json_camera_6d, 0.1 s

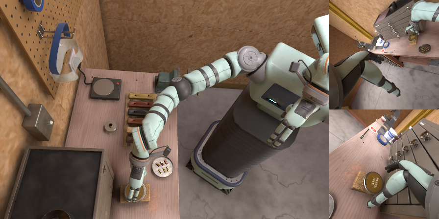R -92 253 779, -11 48 87, -26 83 -50, 81, tips 13 -14 102, 18 92 102, 4 92 104. L 312 52 632, -11 48 87, 56 -69 45, 81, tips 13 10 103, 18 -89 104, 3 -89 105. Camera 915, 11 -48 -87
{"right": {"position": [-0.092, 0.253, 0.779], "rotation": [0.958, 0.284, -0.032, -0.262, 0.827, -0.497], "gripper": 0.081, "thumb": [0.013, -0.014, 0.102], "index": [0.018, 0.092, 0.102], "middle": [0.004, 0.092, 0.104]}, "left": {"position": [0.312, 0.052, 0.632], "rotation": [-0.821, -0.536, 0.193, 0.560, -0.694, 0.453], "gripper": 0.081, "thumb": [0.013, 0.010, 0.103], "index": [0.018, -0.089, 0.104], "middle": [0.003, -0.089, 0.105]}}

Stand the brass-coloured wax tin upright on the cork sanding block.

{"right": {"position": [-0.084, 0.225, 0.778], "rotation": [0.959, 0.282, -0.034, -0.262, 0.829, -0.493], "gripper": 0.081, "thumb": [0.013, -0.014, 0.102], "index": [0.018, 0.092, 0.102], "middle": [0.004, 0.092, 0.104]}, "left": {"position": [0.312, 0.051, 0.633], "rotation": [-0.822, -0.536, 0.193, 0.559, -0.694, 0.454], "gripper": 0.081, "thumb": [0.013, 0.010, 0.103], "index": [0.018, -0.089, 0.104], "middle": [0.003, -0.089, 0.105]}}
